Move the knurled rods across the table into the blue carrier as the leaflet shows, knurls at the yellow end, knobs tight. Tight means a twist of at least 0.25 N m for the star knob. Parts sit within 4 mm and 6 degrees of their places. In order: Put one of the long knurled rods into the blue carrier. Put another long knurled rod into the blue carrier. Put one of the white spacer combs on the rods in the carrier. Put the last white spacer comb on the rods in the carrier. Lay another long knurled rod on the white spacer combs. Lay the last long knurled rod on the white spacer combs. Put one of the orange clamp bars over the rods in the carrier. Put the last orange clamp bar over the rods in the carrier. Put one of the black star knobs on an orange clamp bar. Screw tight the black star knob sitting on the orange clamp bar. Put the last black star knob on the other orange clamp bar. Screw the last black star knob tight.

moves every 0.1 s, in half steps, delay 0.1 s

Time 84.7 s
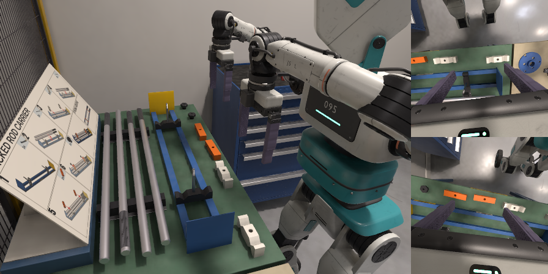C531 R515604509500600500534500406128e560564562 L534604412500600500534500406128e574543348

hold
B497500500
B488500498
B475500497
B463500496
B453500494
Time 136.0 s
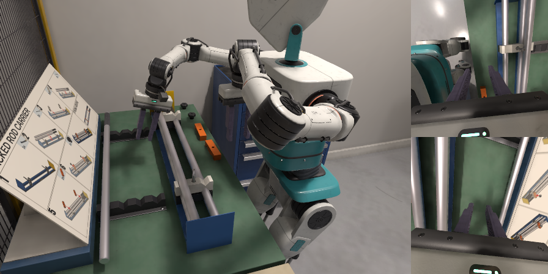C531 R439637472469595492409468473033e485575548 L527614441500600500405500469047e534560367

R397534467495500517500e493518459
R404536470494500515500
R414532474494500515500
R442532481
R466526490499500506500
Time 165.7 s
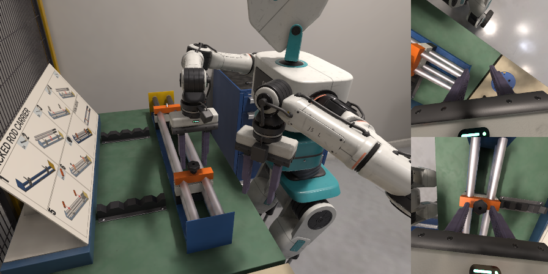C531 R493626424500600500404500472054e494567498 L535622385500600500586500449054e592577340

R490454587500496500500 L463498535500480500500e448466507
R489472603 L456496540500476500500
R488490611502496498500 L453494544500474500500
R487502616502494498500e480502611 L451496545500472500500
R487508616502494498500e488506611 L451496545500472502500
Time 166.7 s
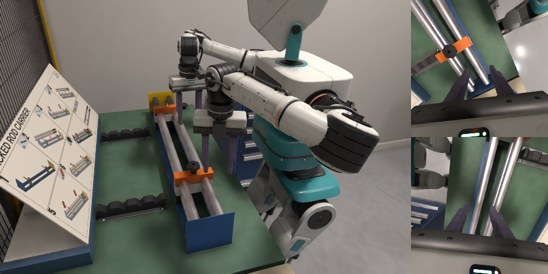C531 R487620482499600499407499464054e487565553 L509620408501600500600499495054e558560350

R487512614504494499500 L451500545500474502500
R487514614502494500500 L452502542500474502500
R489512615 L458502538500476502500
R489510615502496500500 L463504535500480502500
R487512614502494500500 L472508525500484502500
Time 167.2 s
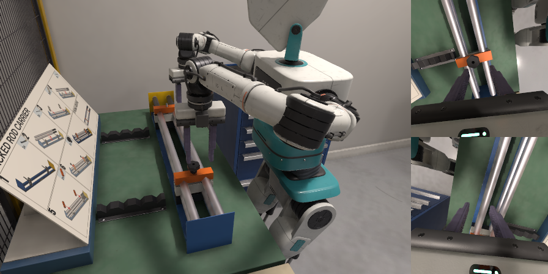C531 R483624514500600499408499461054e500573582 L497620420500600499598500519054e544556360

R487512614 L482512515502490500500
R487512614502496500500 L491510508502496500500
R487510614502496500500
R487510614502496500500
R487512614502496500500
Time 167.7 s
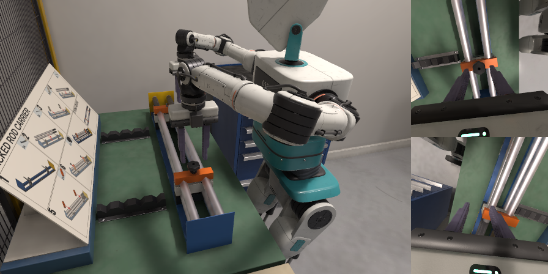C531 R480627545500600499410500456054e522580602 L493622423501600500597499526054e539556364

R487512614502496500500
R487512614502494502500
R486512612
R486516612502496500500
R486526610502496500500
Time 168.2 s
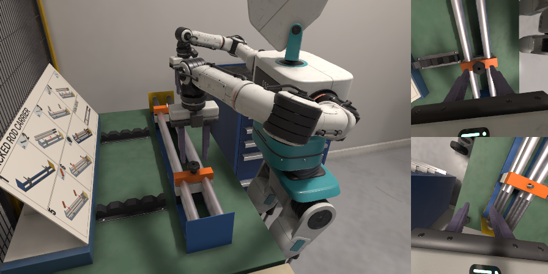C531 R476631580500600499412500452054e542583610 L493622423500600500597500526054e540556363

R487538606500496500500e530508509
R488554595500496502500e523512504 Le502492502
R489570577502496502500
R492570550
R496560525
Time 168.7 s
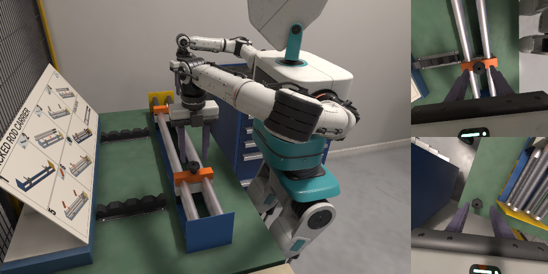C531 R474645602500600499414500449054e547584611 L493622423500600500597500526054e540555364

R497538509
R498516500
R500504498
hold
hold
